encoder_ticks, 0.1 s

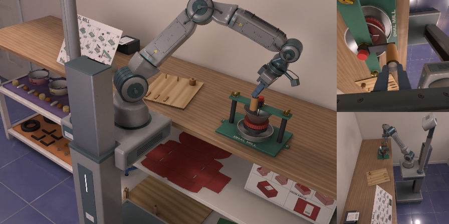R joints 31 40 -44 82 32 94 12, 354 -393 239, -2 42 -91, -100 1 2, 17. Torso joints 592. Base. Camera -876 -844 929, 69 49 -53, 60 -80 4
2399,2505,1546,2984,2417,3116,2180,17,592,0,0,2048

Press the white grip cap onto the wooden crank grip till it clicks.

2403,2496,1546,2990,2419,3114,2172,8,591,0,0,2050
